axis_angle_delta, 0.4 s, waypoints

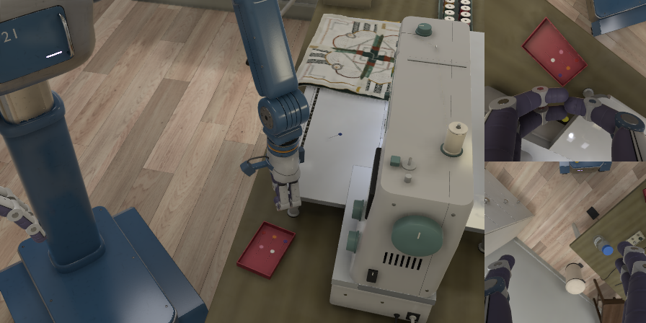R 669 -225 486, 3 0 -100, 0 100 0, 126, tips 0 -75 146, 12 74 147, -12 74 147. L 549 316 125, 1 1 -100, -95 32 0, 0, tips 0 8 129, 12 -5 130, -12 -5 131. Camera 1175 -189 1006, -60 40 -69, 57 82 -2

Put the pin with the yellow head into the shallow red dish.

right position: 0.0 0.0 -0.1; rotation: 0.14 0.99 0.04 0.5
left position: 2.1 -4.4 -4.3; rotation: -0.03 0.00 -1.00 17.4; thumb: 0.0 -0.3 -0.2; index: 0.0 0.2 -0.2; middle: 0.0 0.2 -0.2
